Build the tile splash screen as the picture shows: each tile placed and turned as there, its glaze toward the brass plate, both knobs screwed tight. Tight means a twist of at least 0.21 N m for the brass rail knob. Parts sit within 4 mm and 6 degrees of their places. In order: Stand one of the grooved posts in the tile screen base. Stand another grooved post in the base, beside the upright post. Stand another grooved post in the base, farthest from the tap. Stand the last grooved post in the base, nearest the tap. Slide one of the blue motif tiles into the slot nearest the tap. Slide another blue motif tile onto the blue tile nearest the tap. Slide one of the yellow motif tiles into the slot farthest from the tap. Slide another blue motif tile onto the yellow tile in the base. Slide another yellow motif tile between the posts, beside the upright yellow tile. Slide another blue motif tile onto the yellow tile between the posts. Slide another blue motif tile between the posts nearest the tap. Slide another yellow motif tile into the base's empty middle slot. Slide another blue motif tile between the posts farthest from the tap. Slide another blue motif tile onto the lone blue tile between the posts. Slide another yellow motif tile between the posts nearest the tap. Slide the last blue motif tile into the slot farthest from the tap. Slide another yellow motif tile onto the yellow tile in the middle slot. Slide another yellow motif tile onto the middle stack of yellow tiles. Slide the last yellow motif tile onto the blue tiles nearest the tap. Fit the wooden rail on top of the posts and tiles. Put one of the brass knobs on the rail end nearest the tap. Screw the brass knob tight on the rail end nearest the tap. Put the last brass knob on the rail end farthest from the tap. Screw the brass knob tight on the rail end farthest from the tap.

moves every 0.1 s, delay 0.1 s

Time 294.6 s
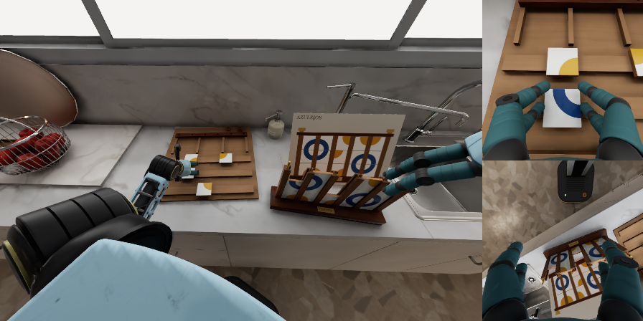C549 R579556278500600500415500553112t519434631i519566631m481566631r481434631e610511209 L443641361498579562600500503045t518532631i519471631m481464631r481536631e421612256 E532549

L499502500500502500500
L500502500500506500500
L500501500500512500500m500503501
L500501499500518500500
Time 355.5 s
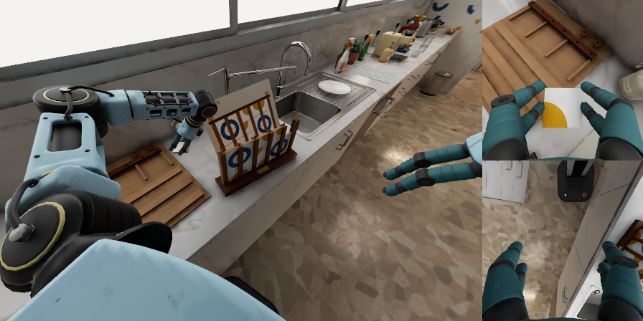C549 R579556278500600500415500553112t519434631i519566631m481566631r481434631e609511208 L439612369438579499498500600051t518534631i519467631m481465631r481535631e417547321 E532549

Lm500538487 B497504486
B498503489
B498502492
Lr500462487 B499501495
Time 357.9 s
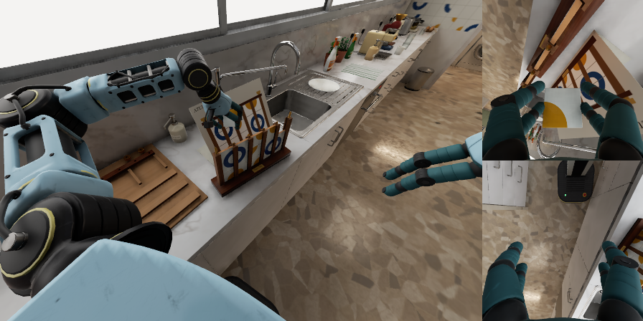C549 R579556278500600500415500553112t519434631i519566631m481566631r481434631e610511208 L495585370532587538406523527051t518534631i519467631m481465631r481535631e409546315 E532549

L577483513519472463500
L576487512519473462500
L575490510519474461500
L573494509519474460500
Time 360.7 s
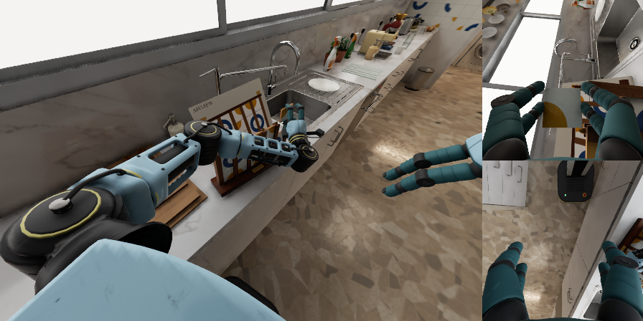C549 R579556278500600500415500553112t519434631i519566631m481566631r481434631e609511208 L552589387503493600508599506051t518534631i519467631m481465631r481535631e476571326 E532549

L499499500
L498500501
L497500503
L495501504
L494501505
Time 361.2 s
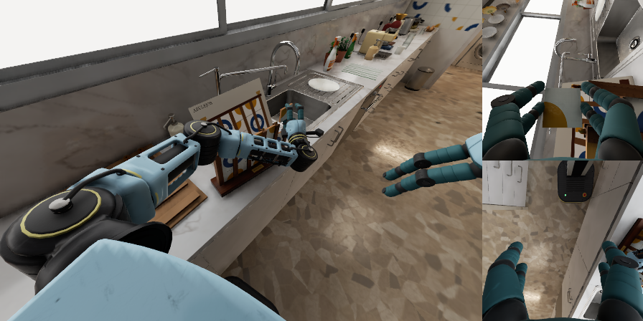C549 R579556278500600500415500553112t519434631i519566631m481566631r481434631e609511208 L551590388503493600508599506051t518534631i519467631m481465631r481535631e476571326 E532549

L495502503
L497503501
L498503500
L499504499e503500499
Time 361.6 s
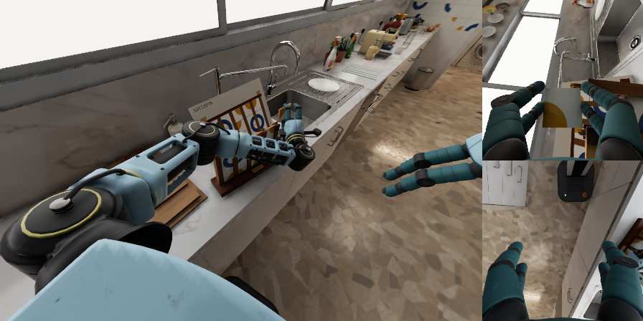C549 R579556278500600500415500553112t519434631i519566631m481566631r481434631e609511208 L550591389503493600508599506051t518534631i519467631m481465631r481535631e475571326 E532549

L498504498e502498500
L498505498e502501499
L498505498499500500500e501501499
L498506499499500501500
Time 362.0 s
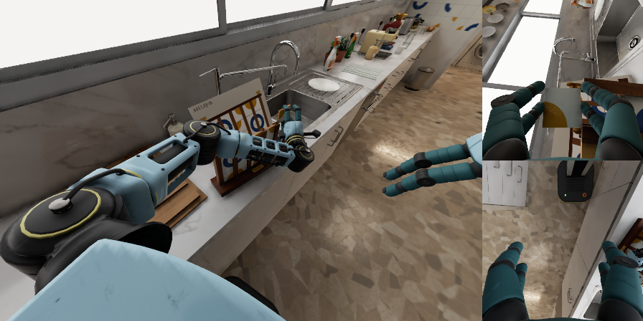C549 R579556278500600500415500553112t519434631i519566631m481566631r481434631e609511208 L550592389503493600508599506051t518534631i519467631m481465631r481535631e476571326 E532549

L499506499498500502500
L500506500497500503500
L500506500497500504500
L500506500497500504500
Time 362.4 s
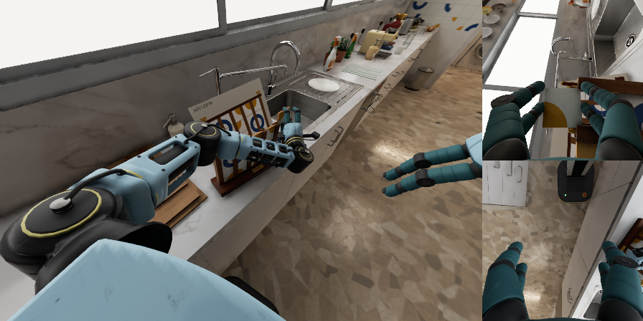C549 R579556278500600500415500553112t519434631i519566631m481566631r481434631e609511208 L550594389503496600506600504051t518534631i519467631m481465631r481535631e476572326 E532549

L500507500497500504500
L500507500
L500507500498500503500
L499506500
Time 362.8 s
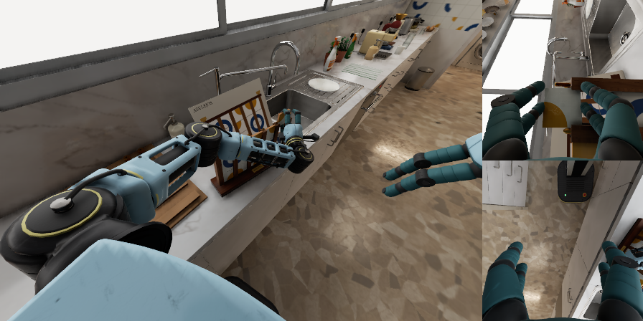C549 R579556278500600500415500553112t519434631i519566631m481566631r481434631e609511208 L551597389503499600502600501051t518534631i519467631m481465631r481535631e476572326 E532549

L499503499499500502500
L499501499
hold
hold
L499503499t500508500i500492500m500533490r500467490
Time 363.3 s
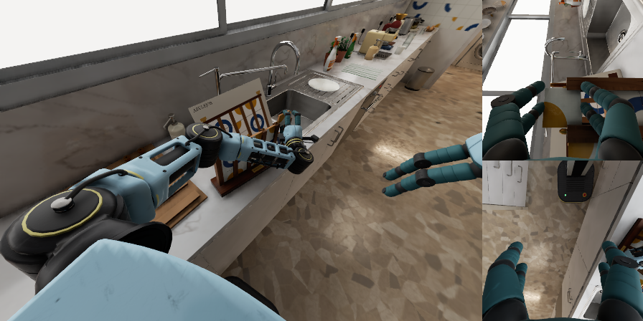C549 R579556278500600500415500553112t519434631i519566631m481566631r481434631e609511208 L551598389503500600500600500051t518534631i519467631m481465631r481535631e477573325 E532549

L499506499m500532491r500468491
L499510499m500531491r500469491
L499510499m500530492r500470492
L500508497m500529492r500471492
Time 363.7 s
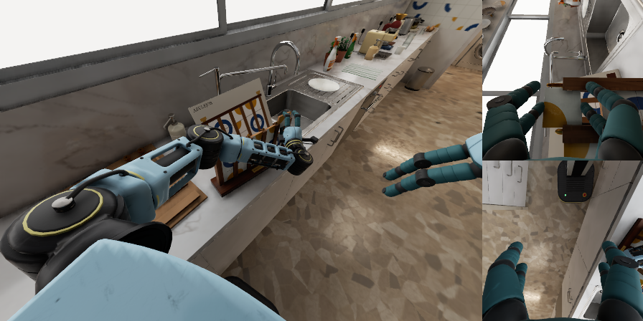C549 R579556278500600500415500553112t519434631i519566631m481566631r481434631e609511208 L551600389503500600500600500065t518541631i519460631m481465631r481535631e477573325 E532549

L502505495m500528493r500472493
L503503493m500527493r500473493
L504502492m500526494r500474494
L505503490m500525494r500476494
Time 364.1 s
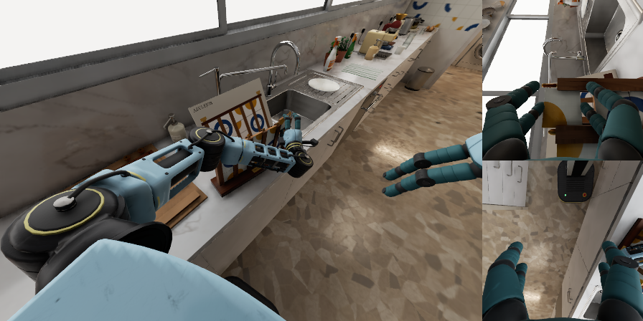C549 R579556278500600500415500553112t519434631i519566631m481566631r481434631e609511208 L551602388503500600500600500066t518542631i519459631m481465631r481535631e478575324 E532549

L508503487m500524495r500477495
L512501482m500523495r500478495
L515498477m500522495r500480495
L512497481m500510497r500492498
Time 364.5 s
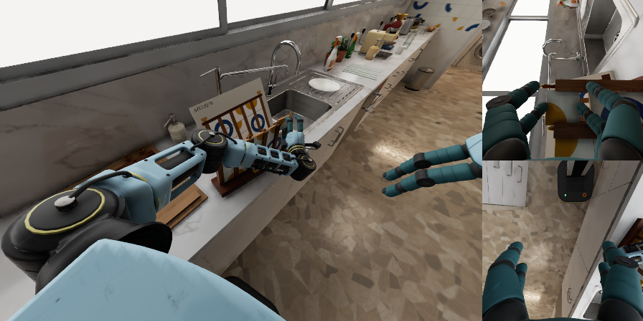C549 R579556277500600500415500553112t519434631i519566631m481566631r481434631e610511207 L554603385504500600500600500066t518542631i519459631m481477630r481522629e481576322 E532549

Lm500484502r500517503e507496498
Lm500477504r500523504
Lm500480502r500520502
Lm500488501
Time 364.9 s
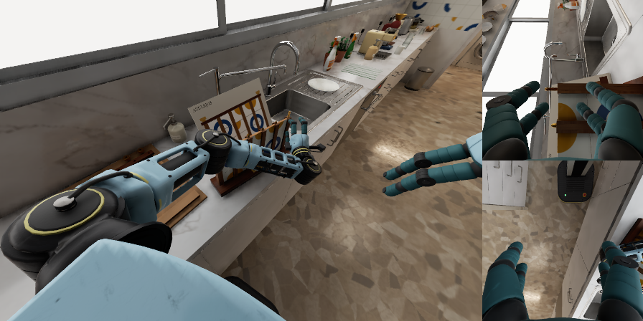C549 R579556278500600500415500553112t519434631i519566631m481566631r481434631e609511208 L556602382504500600500600500066t518542631i519459631m481467631r481533631e482575322 E532549

Lr500506500
L495494496497499499500t500488500i500511500m500505500r500495500
L488487490492498496500r500495500
L479477484484496493500t500495500i500505500r500495500
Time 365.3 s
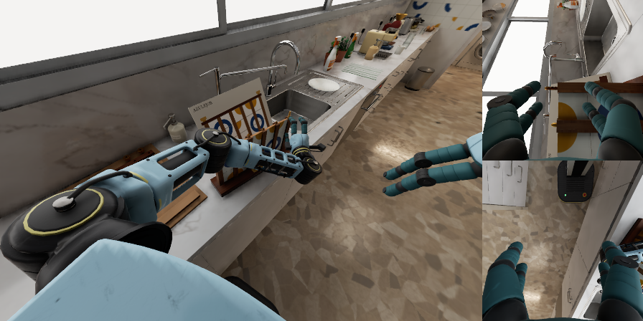C549 R579556278500600500415500553112t519434631i519566631m481566631r481434631e609511208 L555602382503501600500600499057t518536631i519463631m481462631r481538631e482574322 E532549

L471465478477494491500t500497500i500504500m500505500r500495500
L461456475471492489500m500505500r500495500
L450451474466491487500i500503500r500495500
L437453477463489487500t500494499i500510498m500510498r500490498e448481514
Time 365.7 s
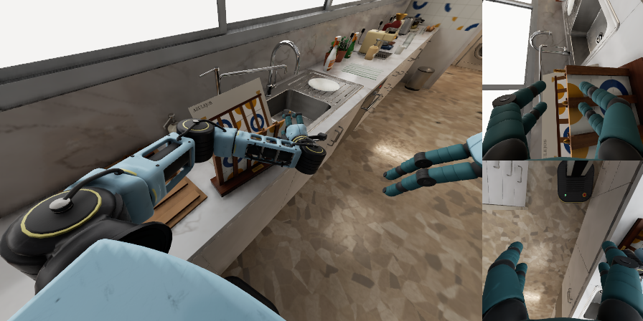C549 R579556278500600500415500553112t519434631i519566631m481566631r481434631e609511208 L546592375499526597510596474046t518531631i519469631m481468631r481533631e473570327 E532549

L424459481461489487500t501500500i500501500m500501500r500499500e441484510
L415468486462488488500t500500501r500500501e434487505
L409478491464489489500t500502501m500497501r500503501e427487499
L406488495468489491500e423483492
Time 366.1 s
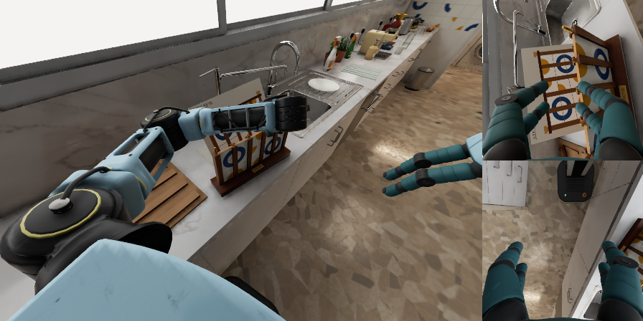C549 R579556278500600500415500553112t519434631i519566631m481566631r481434631e609511208 L523582369496563577528575440042t519530631i519471631m481471631r481529631e454565331 E532549

L404496497471489492500e420485483
L404502498473489493500e420486474
L404507499475490494500e421486465
L405512500478491495500e426481458
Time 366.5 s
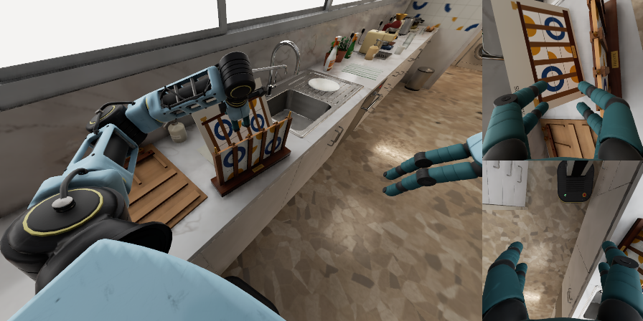C549 R579556278500600500415500553112t519434631i519566631m481566631r481434631e610511208 L494581368495584553541551424043t518530631i519470631m481470631r481530631e429561327 E532549

L406516501480491496500
L407518500482491496500
L408521500483492496500
L409523499485492496500
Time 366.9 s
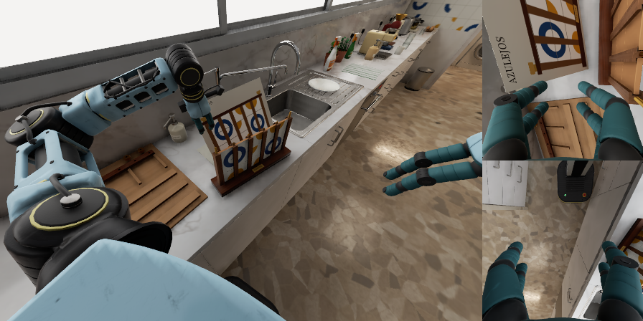C549 R579556278500600500415500553112t519434631i519566631m481566631r481434631e610511208 L465587369495594533550531419043t518530631i519470631m481470631r481530631e407554313 E532549

L409525498487493497500
L410526497488493498500
L410528497490493498500
L411530495491493498500
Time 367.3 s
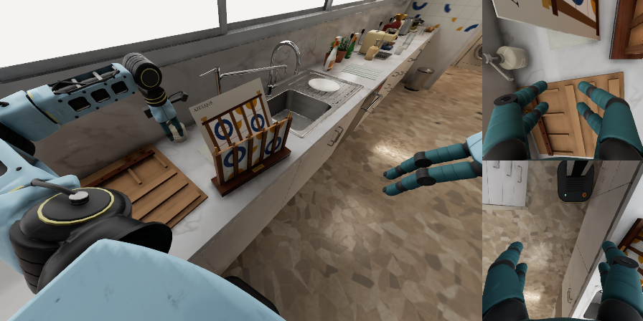C549 R579556278500600500415500553112t519434631i519566631m481566631r481434631e610511208 L437595369497598518557517419043t518530631i519470631m481470631r481530631e395546297 E532549

L411532494492493498500
L412533492493493499500
L413534490494493500500
L414535488495494500500
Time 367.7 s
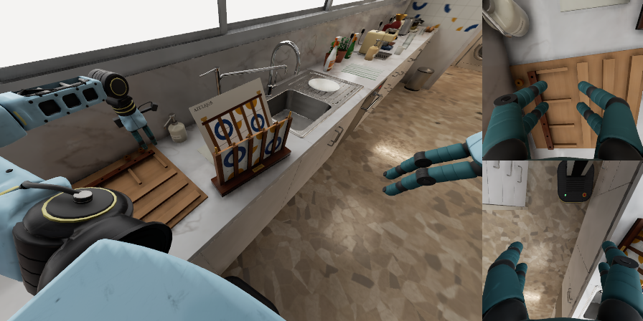C549 R579556278500600500415500553112t519434631i519566631m481566631r481434631e610511208 L409606367499600509563507423043t518530631i519470631m481470631r481530631e392541289 E532549

L415537486496494500500
L418538484497494500500
L421539481497494500500
L429538480498495501500
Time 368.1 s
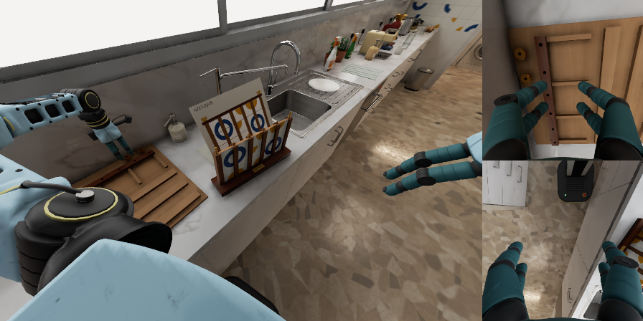C549 R579556278500600500415500553112t519434631i519566631m481566631r481434631e610511208 L382618363500600504568503427043t518530631i519470631m481470631r481530631e391541288 E532549

L440535481498495501500
L454531484499496501500
L469527488498496500500
L482520491
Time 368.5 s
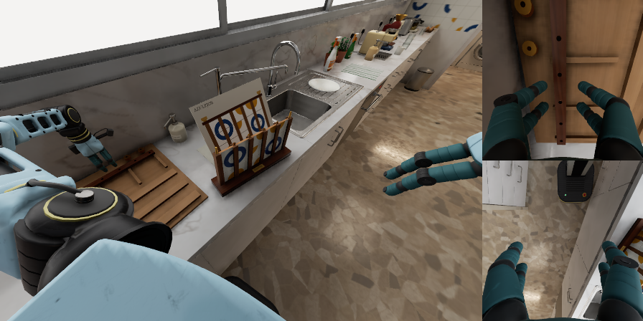C549 R579556278500600500415500553112t519434631i519566631m481566631r481434631e610511208 L363629358500600502572501431043t518530631i519470631m481470631r481530631e392545291 E532549

L491512495
hold
hold
hold
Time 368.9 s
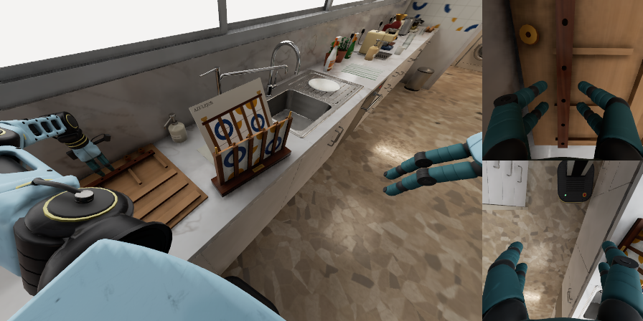C549 R579556278500600500415500553112t519434631i519566631m481566631r481434631e610511208 L359633356501600500573500432043t518530631i519470631m481470631r481530631e393548294 E532549

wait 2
L502499499
L503499499
L503499498
hold
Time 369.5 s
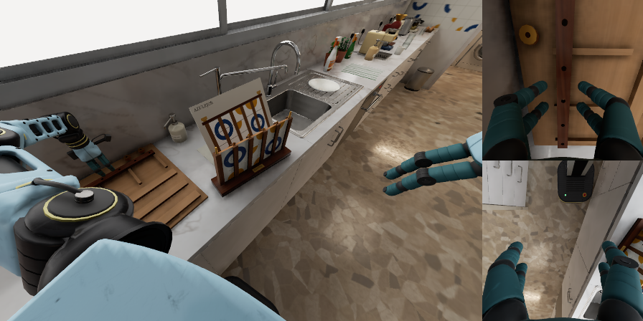C549 R579556278500600500415500553112t519434631i519566631m481566631r481434631e610511208 L360633357500600500573500432043t518530631i519470631m481470631r481530631e393548294 E532549

hold
hold
hold
L500507499
L500516499499500501500
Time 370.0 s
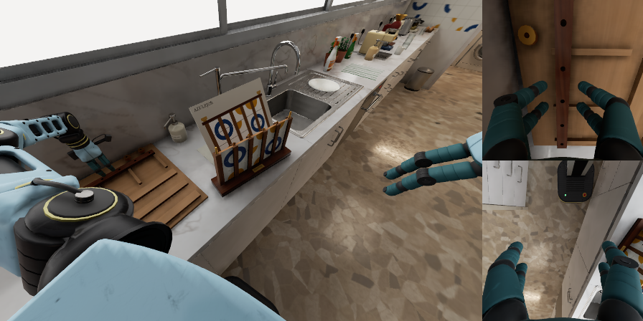C549 R579556278500600500415500553112t519434631i519566631m481566631r481434631e610511208 L360633356500600500573500432043t518530631i519470631m481470631r481530631e393548294 E532549

L500523499
L500526498
L501523498
L500518498
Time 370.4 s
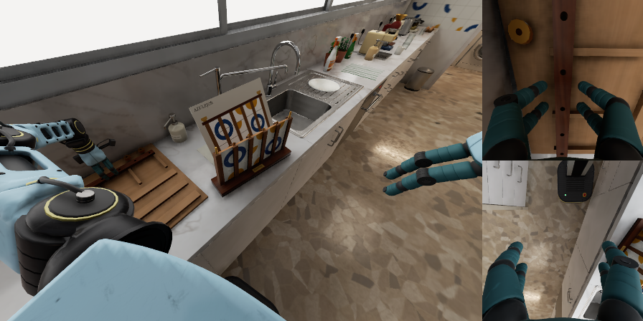C549 R579556278500600500415500553112t519434631i519566631m481566631r481434631e610511208 L360641356500600499573500432043t518530631i519470631m481470631r481530631e395551297 E532549

L500511498
hold
hold
hold
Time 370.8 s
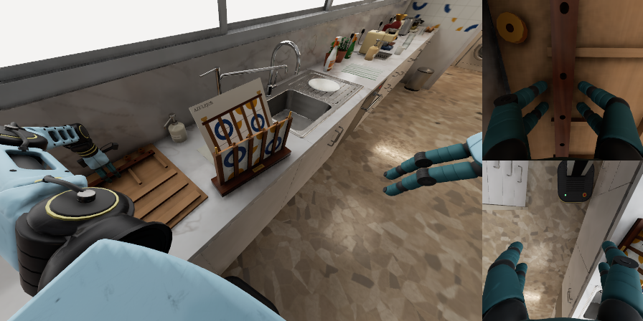C549 R579556278500600500415500553112t519434631i519566631m481566631r481434631e610511208 L360645356500600499573500432043t518530631i519470631m481470631r481530631e396553299 E532549

hold
Lt500488500i500512500m500512500r500488500
hold
Lt500488500i500512500m500512500r500488500
Lt500496498i500506498m500506498r500494498
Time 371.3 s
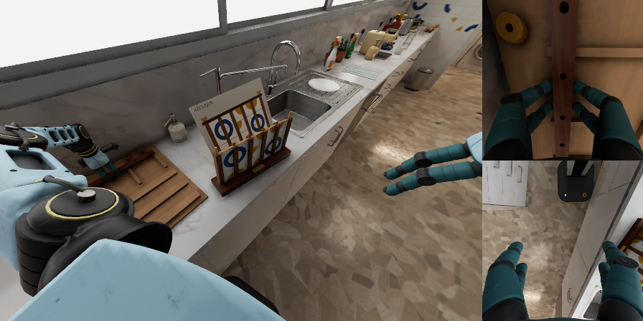C549 R579556278500600500415500553112t519434631i519566631m481566631r481434631e610511208 L360645356500600499573500432025t518521631i519479631m481479631r481521631e396553299 E532549

Lt500487494i500520491m500520491r500480491
Lt500477488i500534481m500534481r500467481
Lt500474487i500538477m500538477r500463478
Lt500474487i500538476m500538476r500463477
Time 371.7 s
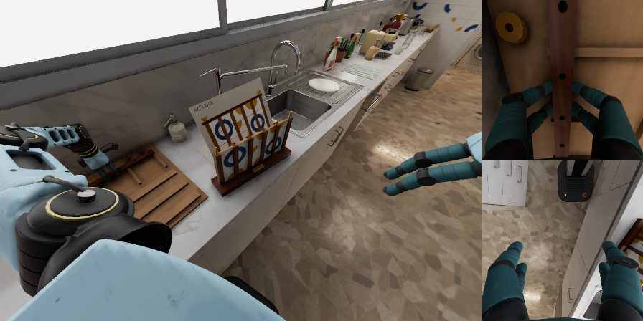C549 R579556278500600500415500553112t519434631i519566631m481566631r481434631e610511208 L360645356500600499573500432022t518519630i519481630m481481630r481519630e396553299 E532549

Li500539476
hold
Lm500538476
hold
L501495499
L501490499
L501483499
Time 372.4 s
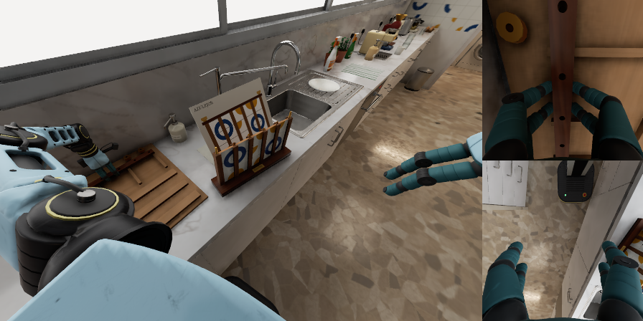C549 R579556278500600500415500553112t519434631i519566631m481566631r481434631e610511208 L360644356499600499573500432021t518518630i519481630m481481630r481518630e396553299 E532549

L500477498
L500477498
L500483498
hold
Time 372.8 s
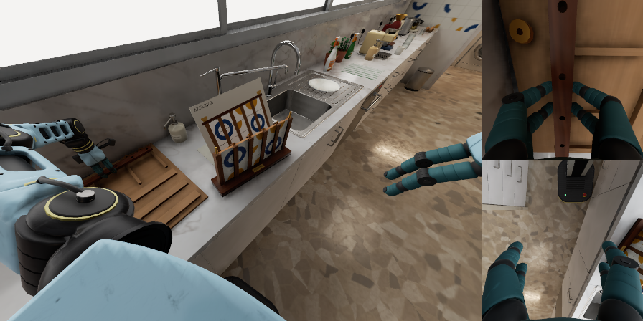C549 R579556278500600500415500553112t519434631i519566631m481566631r481434631e610511208 L360638356499600499573500432021t518518630i519481630m481481630r481518630e394550296 E532549

hold
hold
hold
L511493498499502498500
L522486497498503497500
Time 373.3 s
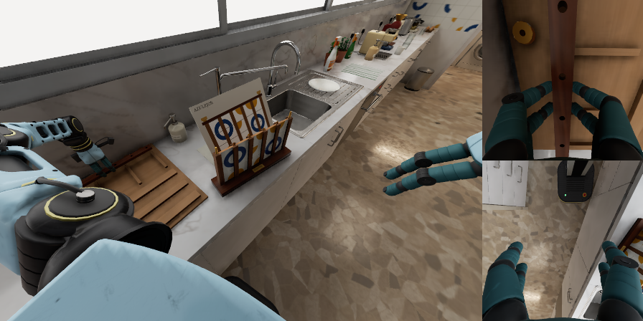C549 R579556278500600500415500553112t519434631i519566631m481566631r481434631e610511208 L360637356499600499573500432021t518518630i519481630m481481630r481518630e394550296 E532549

L536475496495506495500
L545466495493508493500
L556458494491510491500
L563453493489511490500
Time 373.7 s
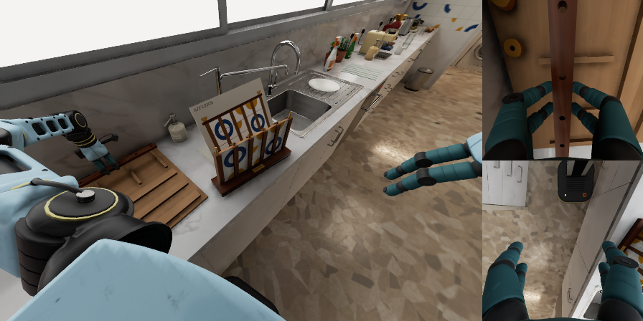C549 R579556278500600500415500553112t519434631i519566631m481566631r481434631e610511208 L369631356504600495570494429021t518518630i519481630m481481630r481518630e393546292 E532549

L569451492489511489500
L573450492489511490500
L575452492490511490500
L577453492491510491500e501503504
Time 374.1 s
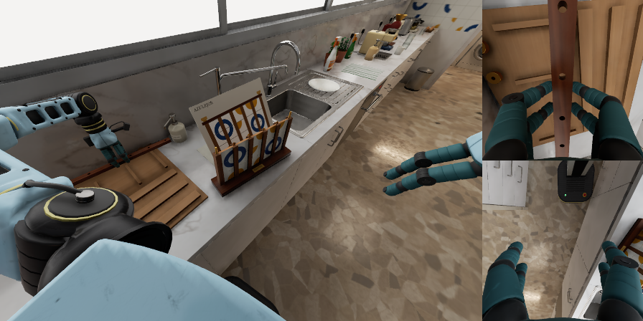C549 R579556278500600500415500553112t519434631i519566631m481566631r481434631e610511208 L389617354512598484560479422021t518518630i519481630m481481630r481518630e392542289 E532549

L579455493492509492500
L580457493494508493500
L581460494495507494500
L582462495497505495500
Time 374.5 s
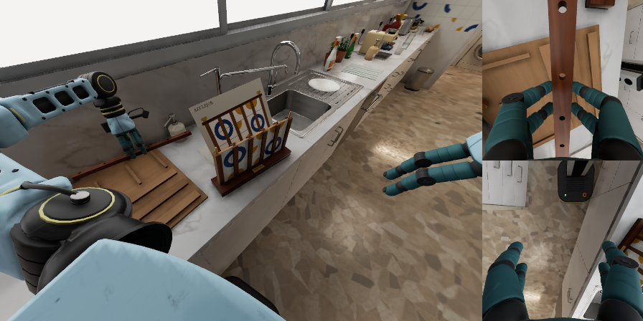C549 R579556278500600500415500553112t519434631i519566631m481566631r481434631e610511208 L414603352518595474549468419021t518518630i519481630m481481630r481518630e392543291 E532549

L584465496498504496500
L586467497499504497500
L587470498500503498500
L587473499502502499500
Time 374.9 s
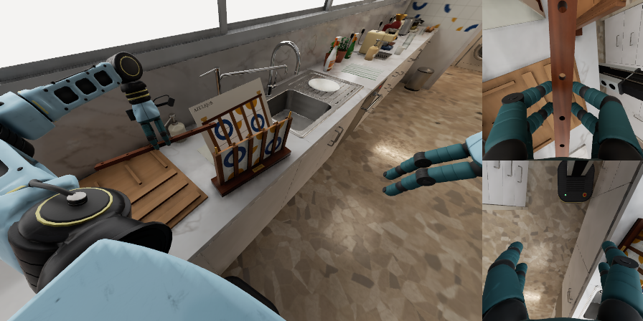C549 R579556278500600500415500553112t519434631i519566631m481566631r481434631e610511208 L439592351520594471544465417021t518518630i519481630m481481630r481518630e395547298 E532549

L588476500503500501500
L588479500505499502500e546520549
L589482502506498504500e557516550
L590485503508497505500t500476488i500539475e564509547
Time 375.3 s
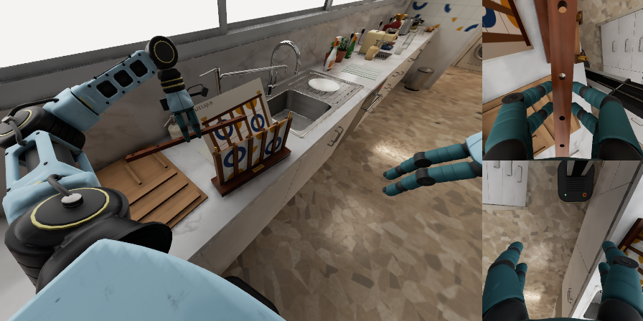C549 R579556278500600500415500553112t519434631i519566631m481566631r481434631e610511208 L463585351518594472543467416021t518518630i519481630m481481630r481518630e406554313 E532549

L591489505510496506500e570500543
L591493507511495508500e572489536
Re499499501 L587498509512494509500e573480529
L581503511514493510500e573477521
